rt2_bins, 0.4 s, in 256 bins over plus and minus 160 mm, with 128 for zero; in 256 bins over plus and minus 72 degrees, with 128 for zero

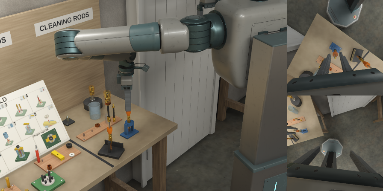R 362 -28 456, 0 0 -100, 0 -100 0, 128. L 398 374 153, 0 0 -100, -92 39 0, 36. Base. Camera -1003 885 1032, 81 -34 -48, -40 -92 -2

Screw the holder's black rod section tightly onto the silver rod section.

0 128 128 128 128 128 128 0 145 133 169 128 128 138 184 128 128 128
